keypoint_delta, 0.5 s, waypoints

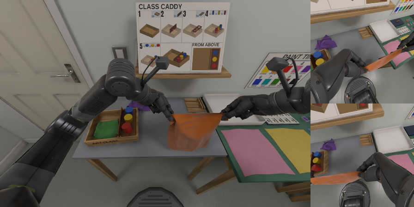R 252 311 254, -65 76 -6, 36 38 85, 0, tips 14 39 125, 24 47 125, 7 49 126, -10 43 56, -22 42 50. L 54 311 252, 55 73 -40, -16 -37 -91, 0, tips 16 -39 126, 25 -49 125, 7 -49 127, -10 -43 56, -22 -42 51. Base. Head 0 42. Camera 611, 0 70 72, 100 0 0

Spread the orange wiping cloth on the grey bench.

R500500500t502514495i498495498m499494497r500500500l500500500 L500500500t500485495i498506498m499508496r500500500l501501501 B500500500
